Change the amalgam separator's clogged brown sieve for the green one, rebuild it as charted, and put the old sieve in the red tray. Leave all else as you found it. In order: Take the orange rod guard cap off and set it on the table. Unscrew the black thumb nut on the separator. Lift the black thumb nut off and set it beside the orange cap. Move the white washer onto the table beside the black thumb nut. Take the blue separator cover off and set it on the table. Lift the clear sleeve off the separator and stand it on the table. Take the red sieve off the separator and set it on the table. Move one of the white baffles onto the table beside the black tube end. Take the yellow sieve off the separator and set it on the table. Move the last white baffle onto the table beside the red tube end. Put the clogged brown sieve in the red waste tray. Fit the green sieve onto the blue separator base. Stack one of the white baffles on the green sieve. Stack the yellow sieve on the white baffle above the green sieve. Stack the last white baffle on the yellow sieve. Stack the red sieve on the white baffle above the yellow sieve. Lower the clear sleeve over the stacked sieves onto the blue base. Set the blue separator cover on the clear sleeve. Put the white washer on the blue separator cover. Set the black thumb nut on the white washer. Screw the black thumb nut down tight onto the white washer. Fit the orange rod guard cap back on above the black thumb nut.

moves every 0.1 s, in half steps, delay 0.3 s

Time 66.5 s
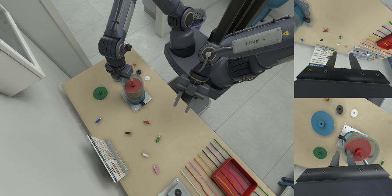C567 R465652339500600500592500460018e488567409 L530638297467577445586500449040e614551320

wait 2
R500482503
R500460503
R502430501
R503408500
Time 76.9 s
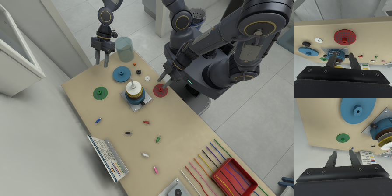C567 R434652363474577441591500460040e496562443 L513667343444577469549500413040e566557329

L433418491500496500500
L431430487
L434468482499498502500
L437506474499498502500
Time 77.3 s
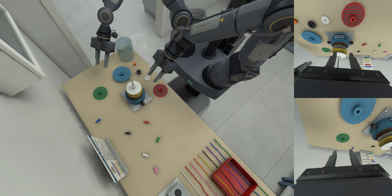C567 R434652363474577441591500460040e496562443 L500651342445577467551500414040e577553326

L444540469
L452558470
L463558473
L474542481
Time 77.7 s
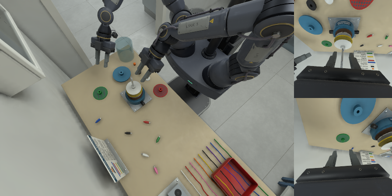C567 R434652363474577441591500460040e496562443 L484644337446577466554500416040e573555325

L489518492
hold
hold
L503500500500500500460
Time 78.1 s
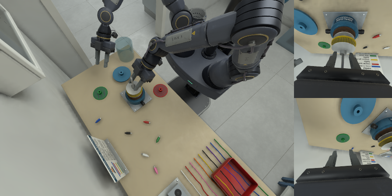C567 R434652363474577441591500460040e496562443 L476655333446577466553500415040e562560325

L503500500
hold
hold
hold
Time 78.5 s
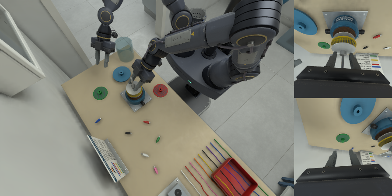C567 R434652363474577441591500460040e496562443 L476655332446577466553500415040e561560325

hold
hold
hold
hold
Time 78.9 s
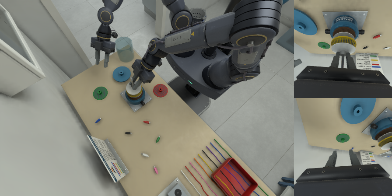C567 R434652363474577441591500460040e496562443 L476656332446577465553500416021e561560325

hold
L503478500
L503454500
L503426500
L503406500
L503398500
L502406497
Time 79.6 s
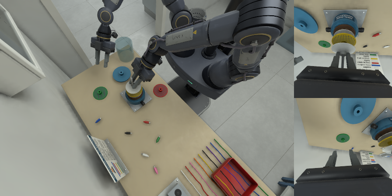C567 R434652363474577441591500460040e496562443 L476651332446577465553500416021e564559324

L505430484500496500500
L509454467500494500500
L513478438500488500500
L519496413499484502500
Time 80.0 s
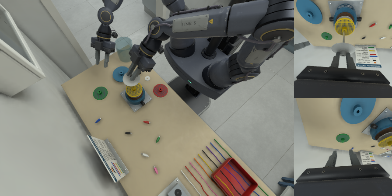C567 R434652363474577441591500460040e496562443 L476633332446577466553500415021e573555322

L523506398499482502500
L524514396500480500500
L522528402500480500500
L521544407500480500500
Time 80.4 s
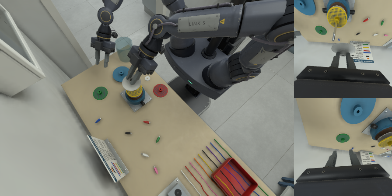C567 R434652363474577441591500460040e496562443 L478625323448577462559500419021e579554319

L519560420500482500500e483514475
L517572426499482502500
L516580437499484502500
L513584448500486500500
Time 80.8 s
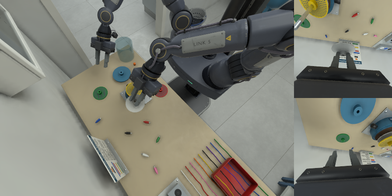C567 R434652363474577441591500460040e496562443 L482631298455577454571500430021e580555315

L513592448500484500500
L513590452500486500500
L512592457500486500500
L511592461502488501500
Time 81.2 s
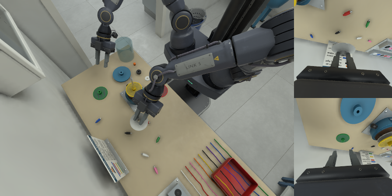C567 R434652363474577441591500460040e496562443 L485649284461577449579500439021e573559311

L508588476502492501500
L505580489
L502560497
L503536500499500502519
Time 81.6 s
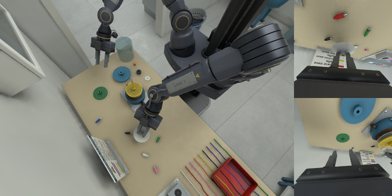C567 R434652363474577441591500460040e496562443 L487666275466577446585500447021e561567308

L503514500
L503502502500500500500
hold
hold
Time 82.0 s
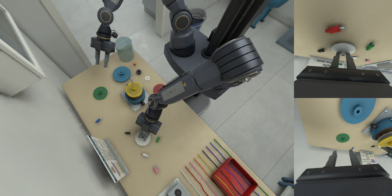C567 R434652363474577441591500460040e496562443 L487682273467577445586500449021e553574307

L503500500
hold
hold
hold
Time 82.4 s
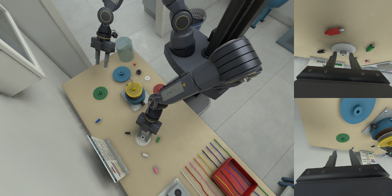C567 R434652363474577441591500460040e496562443 L488683273467577445586500449040e552574307

L505478506
L510454517
L513434539500504500500
L512424561500508500500
L508432580500514500500
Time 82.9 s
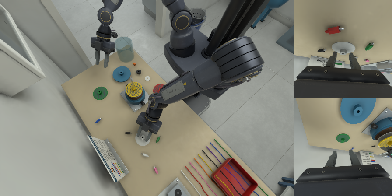C567 R434652363474577441591500460040e496562443 L488681273467577445586500449040e553573307

L502444596500520500500
L500452602500522500500
L501454600500520500500
L501454600500520500500
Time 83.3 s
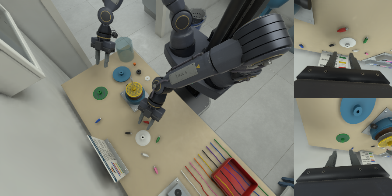C567 R434652363474577441591500460040e496562443 L490666288463577448582500442040e563564312

L500454602500522500500
L500454602500522500500
L500456602500522500500
L497460599500520500500
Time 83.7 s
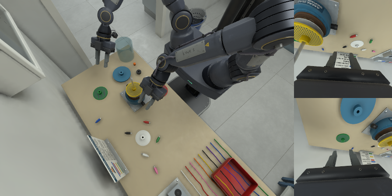C567 R434652363474577441591500460040e496562443 L490657308456577453573500431040e570557319

L492470586500518500500e499498512
L479494559500516500500e480506507
L470526525500510500500
L459552495502506501500
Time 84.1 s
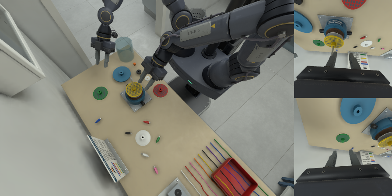C567 R434652363474577441591500460040e496562443 L489647332448576462559500420040e574554324

L456562475
L463554473
L474538481500500500500
L488520489
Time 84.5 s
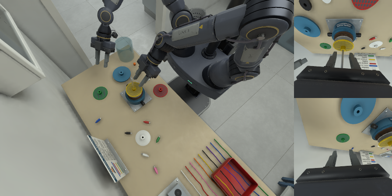C567 R434652363474577441591500460040e496562443 L481654336446577466554500416040e566557326

hold
hold
L503498500500500500460
L502498501
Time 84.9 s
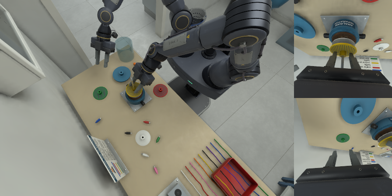C567 R434652363474577441591500460040e496562443 L476662332446577466554500416040e557562326

hold
hold
hold
hold
hold
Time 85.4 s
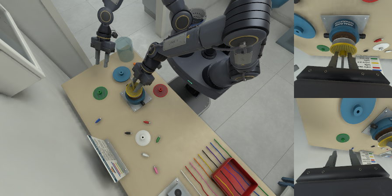C567 R434652363474577441591500460040e496562443 L476661332446577466554500416030e557562326

hold
L503476500
L503452500
L503422500
L503404500
L503394500
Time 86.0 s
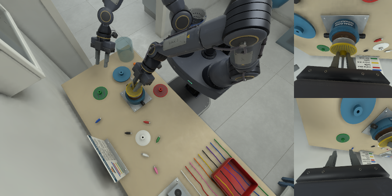C567 R434652363474577441591500460040e496562443 L476661332446577466554500416021e558562326

L504396498
L508412493500498500500
L513430485500496500500
L531464461500490500500
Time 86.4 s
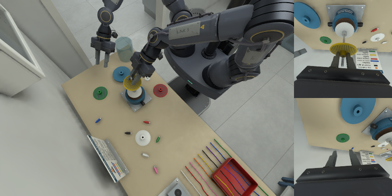C567 R434652363474577441591500460040e496562443 L476640333446577466554500416021e569556323

L547486435499484502500
L559498419499482502500
L566502412500480500500
L569502412500478500500
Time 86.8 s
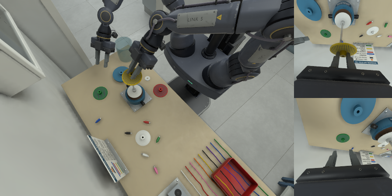C567 R434652363474577441591500460040e496562443 L479626329447577464557500418021e578553321

L569504412500476500500
L566512412500476500500
L565522414500476500500
L564536416500476500500
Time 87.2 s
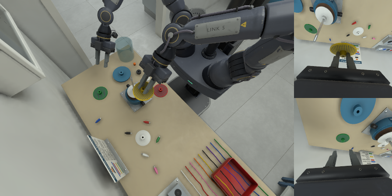C567 R434652363474577441591500460040e496562443 L492626310453577456568500427021e590551318

L561546420500476500500
L556560427500476500500
L552568436500476500500
L549578439498478499500e470512476
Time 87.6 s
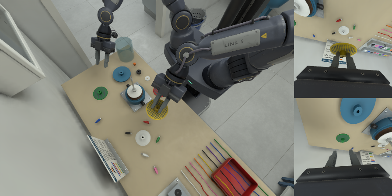C567 R434652363474577441591500460040e496562443 L504630293460577450579501438021e599551317

L547580443500478500500
L546584444500478500500
L543582447500478500500
L541586451500480500500
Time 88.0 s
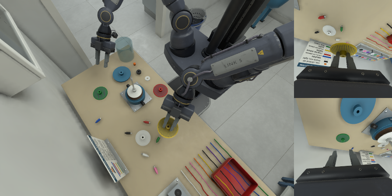C567 R434652363474577441591500460040e496562443 L516644278470577443588500453021e596553313

L537588455499482502500
L524586470499488502500
L512582487500494500500
L505562496
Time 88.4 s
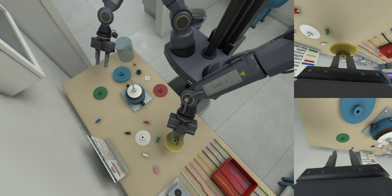C567 R434652363474577441591500460040e496562443 L526665264481577439595500470021e585558307

L502536501500498500519
L503516502
L502504501
hold
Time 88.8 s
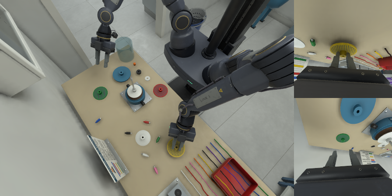C567 R434652363474577441591500460040e496562443 L529681260484577438597500476021e573566299

hold
hold
hold
hold
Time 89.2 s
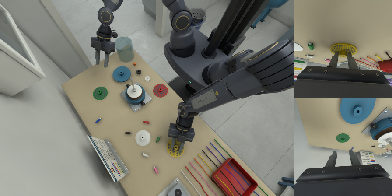C567 R434652363474577441591500460040e496562443 L529684260485577438597500476036e571568298

L504480508
L504458518500502500500
L499440539500506500500
L489432556500510500500
L473442574500516500500
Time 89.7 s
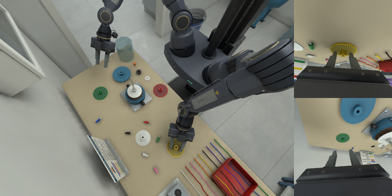C567 R434652363474577441591500460040e496562443 L529683260485577438597500476040e572567299

L459456584500522500500
L452466589500526500500
L452470589500526500500
L453468592500526500500
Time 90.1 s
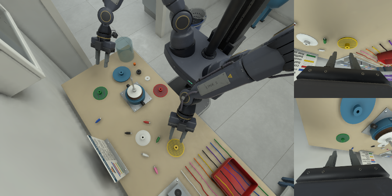C567 R434652363474577441591500460040e496562443 L526670272480577439595500469040e580559307

L453468592500526500500
L452468589500526500500
L450468592502528501500
L452468593502528501500
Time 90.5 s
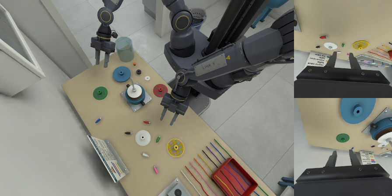C567 R434652363474577441591500460040e496562443 L516663292469577444587500451040e580556313

L453468592500526500500
L453468592500526500500
L454470590502526501500
L449478587500526503500
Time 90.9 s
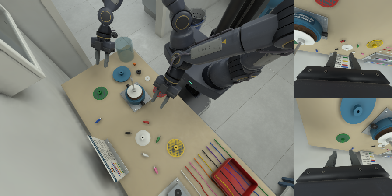C567 R434652363474577441591500460040e496562443 L505656311458577452576500435040e579554318

L446488577499524502500
L445512549500518500500
L448534514500512500500
L451552489
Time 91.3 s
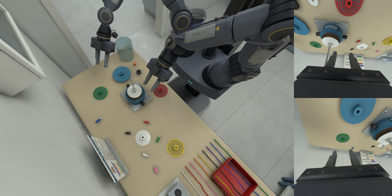C567 R434652363474577441591500460040e496562443 L494650331449577460562500421040e574554322

L453562476502502501500
L466552475
L477536481
L490518490
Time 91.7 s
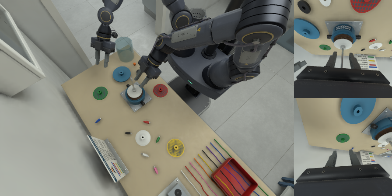C567 R434652363474577441591500460040e496562443 L482657336446577465554499416040e562560325

hold
hold
L503498500500500500460
hold
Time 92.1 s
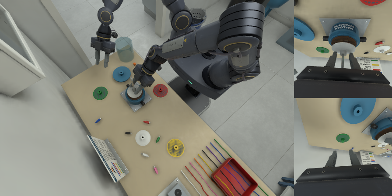C567 R434652363474577441591500460040e496562443 L476666332446577466554500416040e555565324

hold
hold
hold
hold
hold
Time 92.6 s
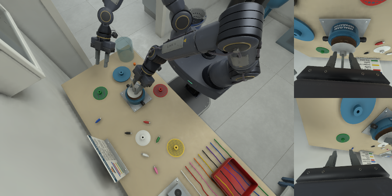C567 R434652363474577441591500460040e496562443 L476666332446577466554500416031e555565324

hold
L503476500
L503450500
L503422500
L503400500
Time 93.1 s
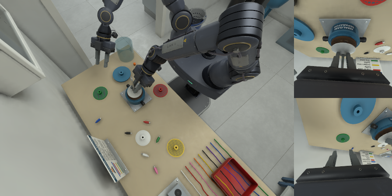C567 R434652363474577441591500460040e496562443 L476665332446577466554500416021e555565324

L503390500
L503392500
L502400497
L506410495
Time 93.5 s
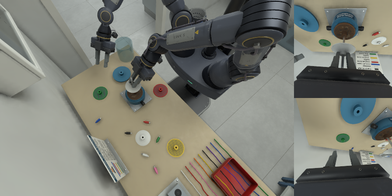C567 R434652363474577441591500460040e496562443 L476650332446577466554500416021e564559322

L525440483499496502500
L545474466499490502500
L566498447500486500500
L579516439500484500500
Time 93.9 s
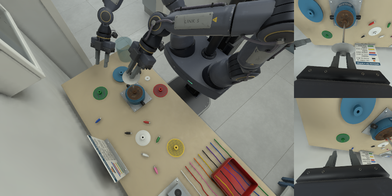C567 R434652363474577441591500460040e496562443 L477627332446577466554500416021e574555321

L578544441500484500500
L564570453500486500500
L551588460500486500500e489506487
L540594469500488500500
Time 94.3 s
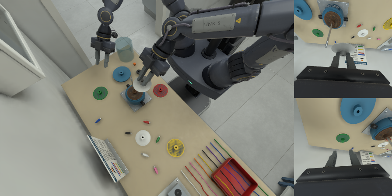C567 R434652363474577441591500460040e496562443 L489627322449576461561500421021e587552319

L535602476500490500500
L531604481500492500500
L526604484500492500500
L523606485500492500500
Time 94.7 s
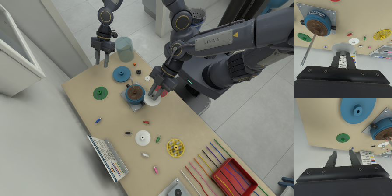C567 R434652363474577441591500460040e496562443 L500645313453576456569500428021e586553317

L515600489500494500500
L510590493
L506562499
L504538501502500501519
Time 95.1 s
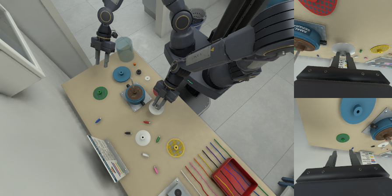C567 R434652363474577441591500460040e496562443 L506671309456576452574500432021e570558315

L502516501
hold
hold
L503498500
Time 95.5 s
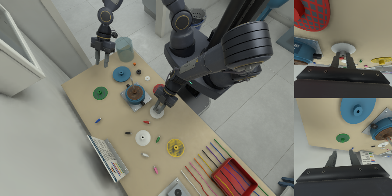C567 R434652363474577441591500460040e496562443 L507683308457577453574500433021e557567312

hold
hold
hold
L506480505
L511460513
